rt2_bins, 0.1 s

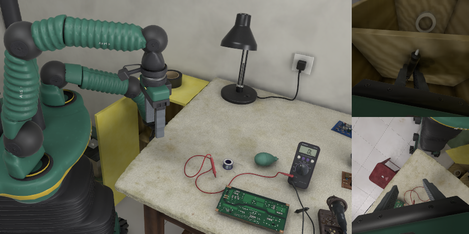R 444 -200 1017, 0 0 -100, -35 94 0, 70. L 520 566 393, 44 47 -77, -73 69 0, 18. Base. Camera 458 -1050 1629, 4 82 -56, 100 -4 2

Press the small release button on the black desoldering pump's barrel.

0 128 128 128 128 128 128 94 128 128 128 128 128 128 255 128 128 128
